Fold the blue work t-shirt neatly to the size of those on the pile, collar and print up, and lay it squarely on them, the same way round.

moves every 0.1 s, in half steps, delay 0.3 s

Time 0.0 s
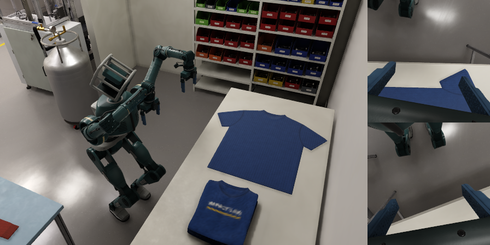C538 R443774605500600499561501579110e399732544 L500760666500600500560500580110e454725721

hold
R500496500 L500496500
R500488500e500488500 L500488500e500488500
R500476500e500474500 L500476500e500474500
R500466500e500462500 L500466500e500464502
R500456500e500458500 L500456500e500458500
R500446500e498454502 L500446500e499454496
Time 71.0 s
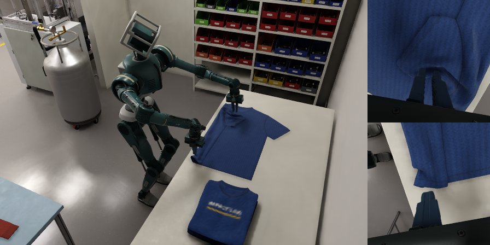C538 R506819576500600500591500458000e442728557 L579819676508600497410509542013e524771734

R496538501 L485540497504500507500
R498538500 L489538498
R500534500 L494534499501500504500
R500528500 L498528500
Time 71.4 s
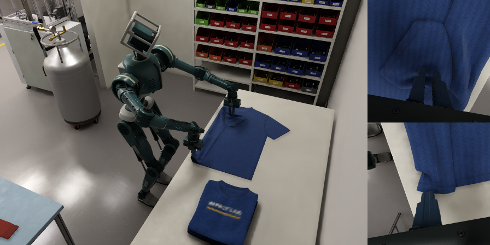C538 R505826578500600500591500458000e442734556 L574826675503600499409503542013e523774732

R505518497 L506516509
R511506494 L512504518500500500497
R515502493 L515500525
R519502492 L517500525500500500494
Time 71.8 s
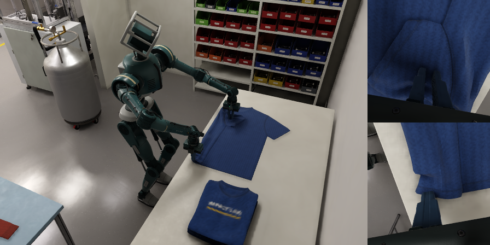C538 R505833578500600500591500458000e443738557 L573833675500600500409500542013e521776730

R521502492 L520500527500500500503
R523502491 L520500529
R522502489 L520500529
R522502489 L521500530
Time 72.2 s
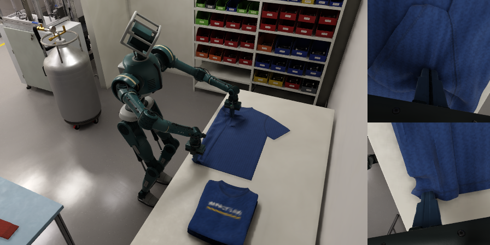C538 R508833576500600500591500458000e445739558 L576833680500600500409500542003e522776732

R524502487 L521500532
R526500487 L521500532
R526500487 L523500532
R526502487 L523500530
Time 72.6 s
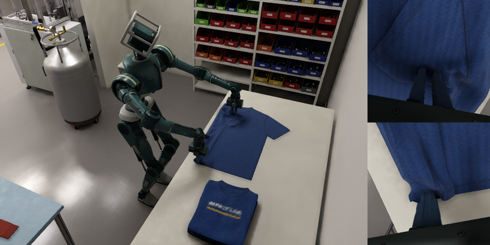C538 R513834574500600500591500458000e448741560 L580833687500600500409500542012e522774734

R526502487e522504516 L520500529
R526500488 L518500529e508488509
R526498488 L518500529
R522500487 L518500527
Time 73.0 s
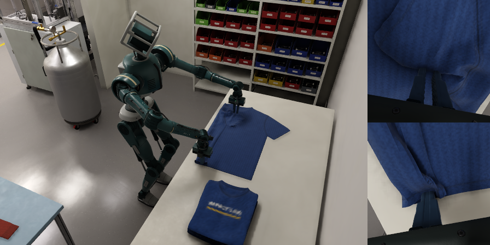C538 R518834571500600500591500458000e452743563 L584833692500600500409500542012e523773736

R522500489 L517500523
R519498492500500500510 L514498518500500500504
R513486495500500500508 L509486506
R508472498498500500516 L505472493502500500507
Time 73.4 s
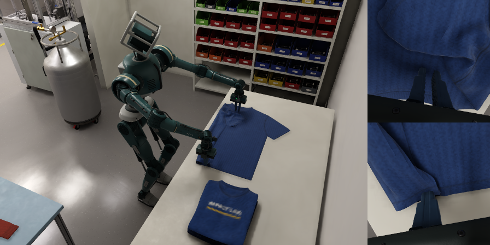C538 R524834569500600500591500458000e456745566 L589833699500600500409500542012e524771737

R506456501 L505456483
R505448503500500500517 L504450479500500500507
R505442503 L505444476
R505444503500500500509 L505446476500500500504
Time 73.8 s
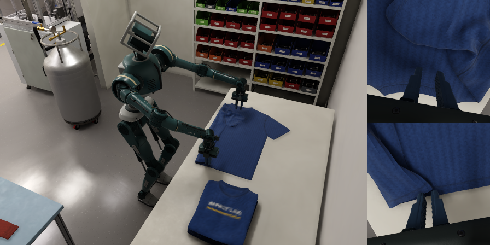C538 R527830568500600500591500458016e458744568 L591829700500600500409500542023e525769736

R505452503e499470496 L506454480
R505464503e498474500 L503466485
R502480502 L501480494
hold
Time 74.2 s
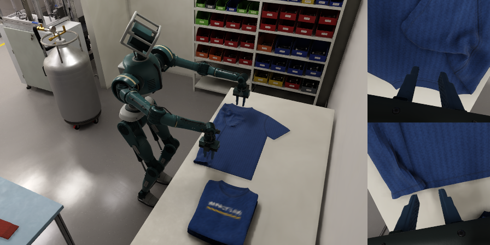C538 R528818569500600500591500458035e456738566 L592818695500600500409500542035e527765734

R500500500
hold
B501500500
B509500500
B522500500
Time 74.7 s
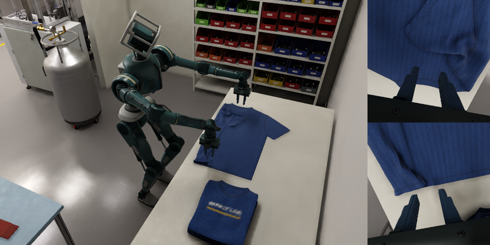C538 R528814569500600500591500458035e456735566 L592814693500600500409500542035e528762733

L504504497 B536500500
B548500500
B557500500
B560500500
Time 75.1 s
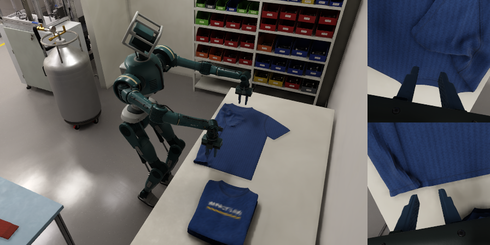C538 R533814567500600499591500458035e460735564 L597814691500600500409500542035e531763731

B558500500
B552500500
B541500500
B528500500
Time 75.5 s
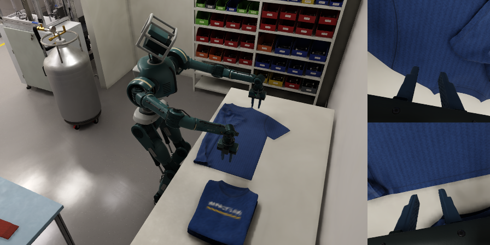C538 R555815556500600500591500458035e480735555 L619815681500600500409500542035e552762721

B513500500
hold
B500500500
hold
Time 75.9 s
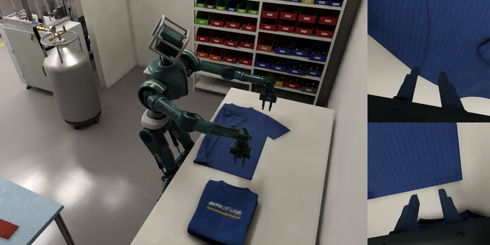C538 R569815549499600500591500458035e497735547 L633815674500600500409500542035e569762713

B503500500
B505500500
B506500500
B506500500
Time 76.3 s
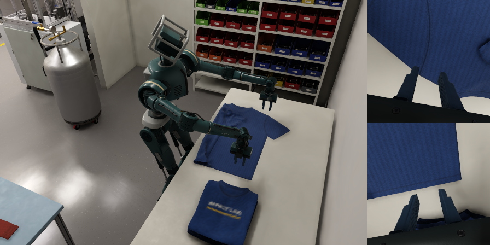C538 R570814549500600500591500458035e498735546 L634815674500600500409500542035e569762713

B507500500
B508500500
B508500500
B508500500
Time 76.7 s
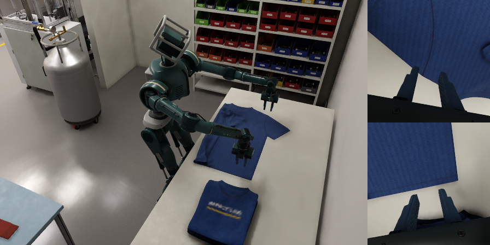C538 R572814548500600500591500458035e500735545 L636814673500600500409500542035e571762712

B509500500
B510500500
B510500500
B511500500
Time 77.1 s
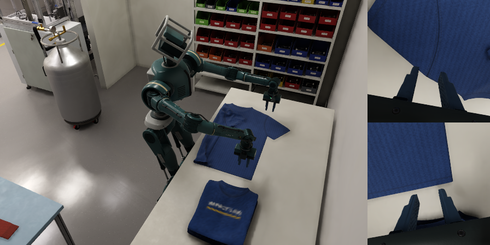C538 R575814547500600500591500458035e503735544 L639814671500600500409500542035e574762710

B511500500
B511500500
B511501500
B511501500
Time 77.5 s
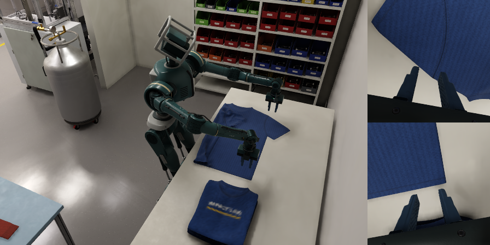C538 R578814545500600500591500458035e507735542 L643814669500600500409500542035e578762709

B511500500
B510499500
B510500500
B510500500
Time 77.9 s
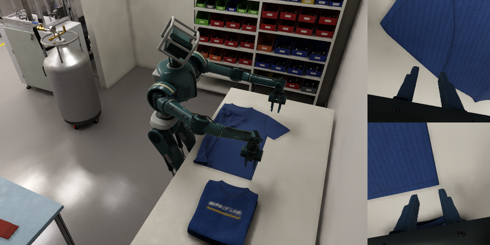C538 R583814543500600500591500458035e511735540 L647814668500600500409500542035e583762707

B510500500
B509500500
B509500500
B508500500
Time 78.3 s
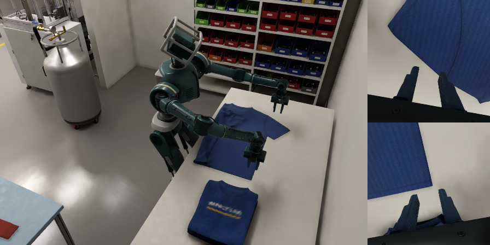C538 R587814541500600500591500458035e515735538 L651814665500600500409500542035e587762705

B508500500
B507500500
B506500500
B505500500
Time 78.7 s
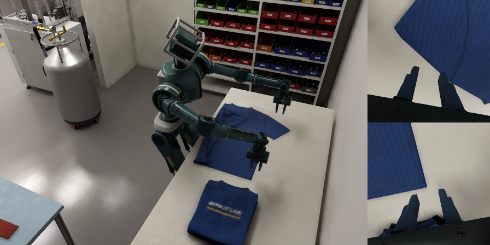C538 R591814539500600500591500458035e518735537 L655815664500600500409500542035e590762703

B504500500
B503500500
B502500500
hold
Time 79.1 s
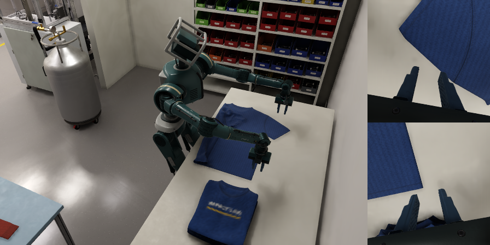C538 R593814538500600500591500458035e521735535 L657814663500600500409500542035e592762702

hold
hold
hold
hold
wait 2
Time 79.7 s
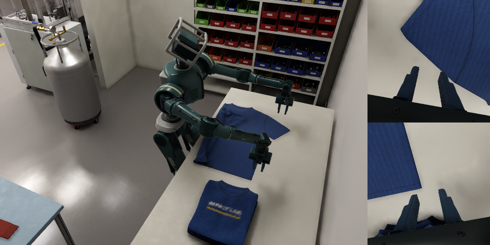C538 R593814538500600500591500458035e522735535 L658814662500600500409500542035e593762701

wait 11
R493506504 L498506490
R485514507 L498514480
R481522506 L496520472
R479524508 L495524468
R476526511 L495528466
R474528512 L495530464
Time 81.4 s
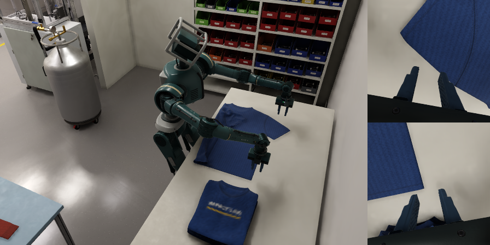C538 R591816539500600500591500458035e521735534 L657816660500600500409500542035e593763700

R475532509 L495530464
R477532509 L495532468
R483532506 L497530476
R487530505 L499530484
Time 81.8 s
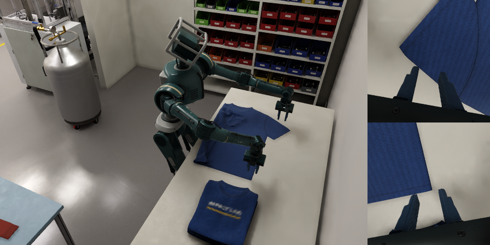C538 R586822541500600500591500458035e518737532 L656822652500600500409500542035e593764693

R493530504 L500530492
R498526500 L500528498
R500526500e507508507 L500524498
R502522500 L500524500
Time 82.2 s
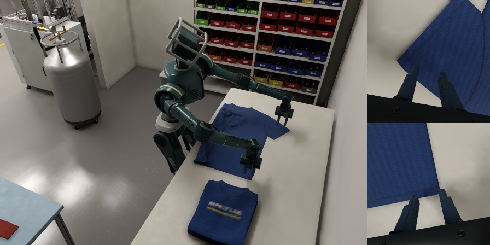C538 R583829542500600500591500458035e516739531 L655829648500600500409500542035e592765687

R502518500 L500520500
R500516500 L500516500
R500512500 L500512500
R500510500 L502510500
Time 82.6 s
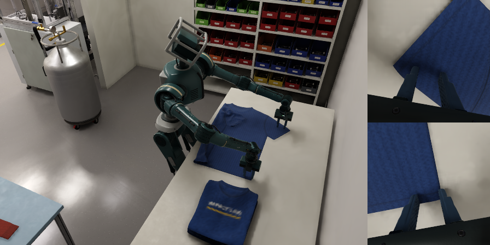C538 R583834542500600500591500458035e517742532 L655834648500600500409500542035e591766684

hold
hold
L500506500
hold
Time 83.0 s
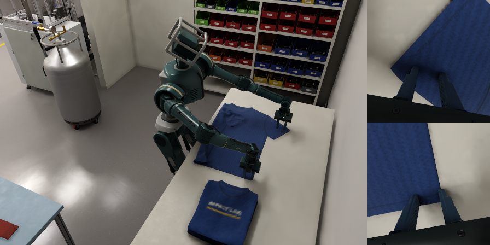C538 R583836542500600500591500458035e518743532 L655836648500600500409500542035e590766682

R500506500500498500495 L500504500500500500495
R498506500 L498504500
R496506503500500500492 L496506503500500500495
R495506503 L495504503
R494506501500500500495 L495504503500498500495
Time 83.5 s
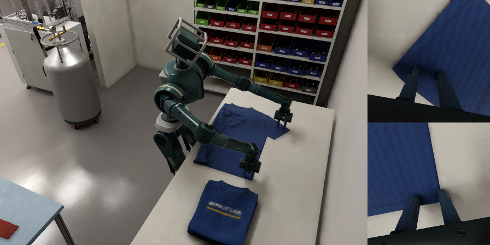C538 R583836542500600500591500458030e518744532 L655836648500600500409500542030e590766681

R494506501 L495506503
R494506501500500500495 L495504503500500502494
R492506502 L495504503
R494506501500500500495 L495506503500500500495
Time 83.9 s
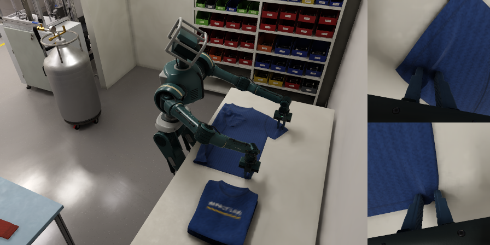C538 R582836543500600500591500458020e517743532 L655836648501600500409501542020e590767684

R494506501 L495504503
R494506501500500500497 L495504503500500500497
R492506502 L495506503
R492506502 L495506503500500502495
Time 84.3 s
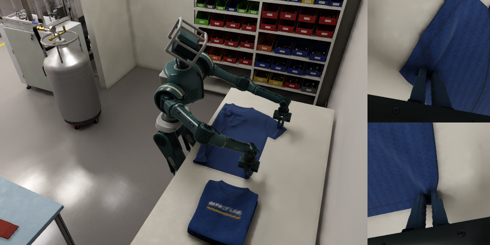C538 R581836543500600500591500458011e517743531 L654836648501600500409501542010e590768686

R492506502500500502495 L495504503
R494506501 L495504503
R496506501
hold
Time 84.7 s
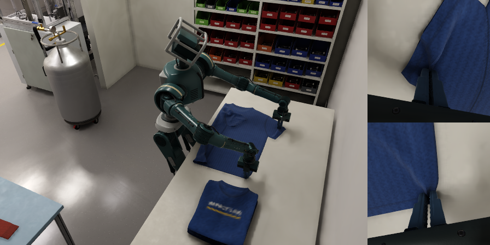C538 R580836543500600500591499458005e516743531 L653836649500600500409500542003e590770688

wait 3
R496500501500500500500 L496494503
R494496501 L495484505
R494492501 L495474505
R496488501500500498500 L495472503
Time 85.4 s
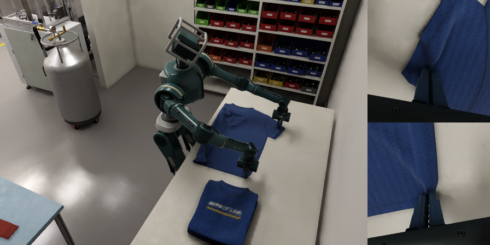C538 R580836544500600500591500458004e516743531 L652836649500600500409500542003e590770689

R496486501 L493472504500500498500
R496486501500500498500 L491470504
R495486503498500498500 L489468506
R495486503497500496500 L487470505500500498500e504494530
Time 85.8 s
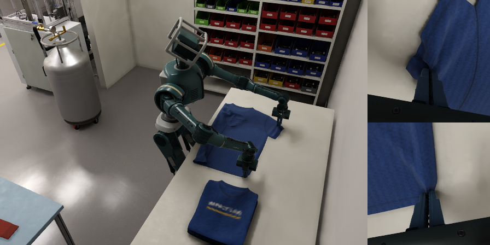C538 R579834544501600500591499458004e514741530 L651831650500600500409500542003e590770693

R492486502 L487470507e502496530
R493486504499500496500 L485470507500500498500e498500529
R493486504499500496500 L483470508498500498500
R491486504497500496500 L480472510498500498500
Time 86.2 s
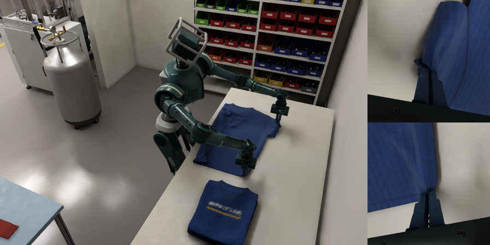C538 R578831544503600498591496458004e513739528 L649825651502600500409502542003e590770699

R491488504497500495500 L480472510500500498500
R491488506499500494500 L478472511499500496500
R489488504499500494500e489484494 L476474511497500496500
R487488505496500493500 L470474514497500496500
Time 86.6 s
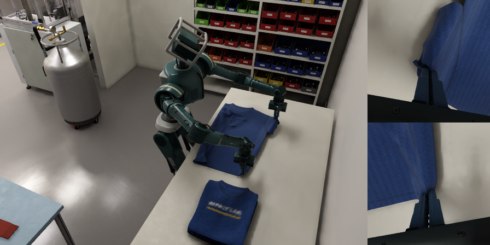C538 R576828545506600497591493458004e510736527 L645818653504600498409504542003e590770706

R485488507494500491500 L467474517497500495500
R481490508494500491500e473498487 L461474520499500494500
R481488508496500491500e466506485 L457474521496500493500
R479490508496500489500e462506483 L453476522496500493500
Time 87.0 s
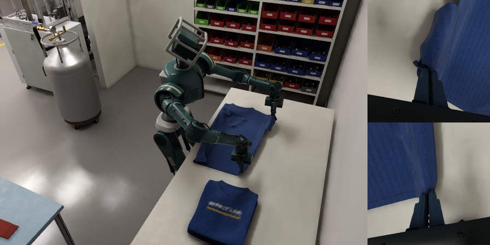C538 R573825546511599495590488458004e507733525 L639812655507600497409508542003e588771713

R477490509493500487500e467502486 L451478522496500493500
R478492511493500487500e471506490 L450482523496500493500
R479496508494500489500e471512490 L451488522496500493500
R481498508494500489500e471516490 L453494522496500493500
